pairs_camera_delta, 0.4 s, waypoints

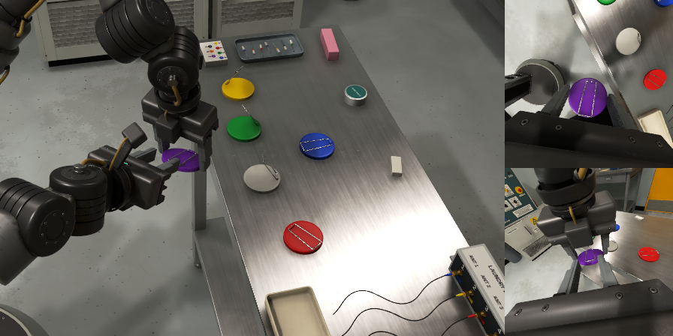R -141 -11 1053, 40 -25 88, 88 38 -29, 33. L -113 -23 1126, -1 62 78, 88 37 -29, 68. Camera 948, 5 -68 -73

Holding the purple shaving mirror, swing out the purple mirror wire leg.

R: position x=+14 y=-5 z=+38 rotation rx=-0.1 ry=+0.5 rz=-0.3 | L: position x=+1 y=+0 z=+1 rotation rx=-0.1 ry=+0.0 rz=+0.1 grip=-10
